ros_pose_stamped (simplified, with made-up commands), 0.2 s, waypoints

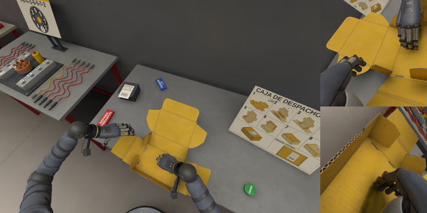R 477 6 816, 18 1 -98, 1 100 1, 85, tips 13 -3 124, 20 97 125, 4 96 125, -13 98 122, -28 96 107. L 466 273 941, 7 -7 -100, -70 71 -9, 96, tips 15 36 107, 21 -129 107, 4 -127 110, -12 -123 109, -31 -120 90. Base. Camera 315 -111 1702, 46 31 -83, 45 -89 -8
right_pose: {position: {x: 0.4771, y: 0.0056, z: 0.8163}, orientation: {x: 0.004, y: 0.996, z: 0.007, w: 0.092}}
right_gripper: {position: 0.0848}
right_thumb: {thumb_x: 0.0126, thumb_y: -0.0033, thumb_z: 0.1242}
right_index: {index_x: 0.0196, index_y: 0.0965, index_z: 0.1250}
right_middle: {middle_x: 0.0040, middle_y: 0.0965, middle_z: 0.1255}
right_ring: {ring_x: -0.0126, ring_y: 0.0976, ring_z: 0.1216}
right_little: {little_x: -0.0279, little_y: 0.0962, little_z: 0.1065}
left_pose: {position: {x: 0.4662, y: 0.2734, z: 0.9413}, orientation: {x: -0.377, y: 0.925, z: -0.043, w: 0.018}}
left_gripper: {position: 0.0960}
left_thumb: {thumb_x: 0.0145, thumb_y: 0.0358, thumb_z: 0.1071}
left_index: {index_x: 0.0209, index_y: -0.1291, index_z: 0.1069}
left_middle: {middle_x: 0.0042, middle_y: -0.1267, middle_z: 0.1100}
left_ring: {ring_x: -0.0121, ring_y: -0.1234, ring_z: 0.1088}
left_little: {little_x: -0.0310, little_y: -0.1200, little_z: 0.0895}
base: {forward: 0.0000, left: 0.0000, turn_left: 0.000}

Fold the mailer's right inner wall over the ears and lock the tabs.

right_pose: {position: {x: 0.4774, y: 0.0034, z: 0.8036}, orientation: {x: 0.003, y: 0.996, z: 0.001, w: 0.087}}
right_gripper: {position: 0.0827}
right_thumb: {thumb_x: 0.0151, thumb_y: -0.0007, thumb_z: 0.1247}
right_index: {index_x: 0.0213, index_y: 0.0963, index_z: 0.1253}
right_middle: {middle_x: 0.0040, middle_y: 0.0963, middle_z: 0.1255}
right_ring: {ring_x: -0.0126, ring_y: 0.0974, ring_z: 0.1216}
right_little: {little_x: -0.0282, little_y: 0.0977, little_z: 0.1057}
left_pose: {position: {x: 0.4708, y: 0.2698, z: 0.9401}, orientation: {x: -0.389, y: 0.921, z: -0.032, w: 0.008}}
left_thumb: {thumb_x: 0.0155, thumb_y: 0.0338, thumb_z: 0.1091}
left_index: {index_x: 0.0209, index_y: -0.1291, index_z: 0.1079}
left_middle: {middle_x: 0.0042, middle_y: -0.1287, middle_z: 0.1100}
left_ring: {ring_x: -0.0121, ring_y: -0.1264, ring_z: 0.1078}
left_little: {little_x: -0.0305, little_y: -0.1228, little_z: 0.0860}
